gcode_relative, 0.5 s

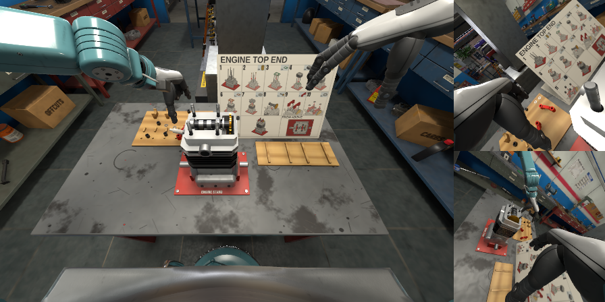R 432 -217 329, 0 0 -100, 50 87 0, 96, tips 16 -12 123, 21 105 124, 4 106 126. L 551 136 200, 3 -10 -99, -96 26 -6, 62, tips 15 6 125, 15 -100 126, 6 -43 74. Base. Head 0 55. Camera 181 0 495, 57 0 -82, 0 -100 0

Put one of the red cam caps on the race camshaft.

T1 G91 G1 X0.0 Y0.0 Z0.0 A0.0 B0.0 C0.0 S95.6
T2 G91 G1 X45.1 Y37.6 Z-97.5 A4.4 B1.3 C-4.4 S62.0
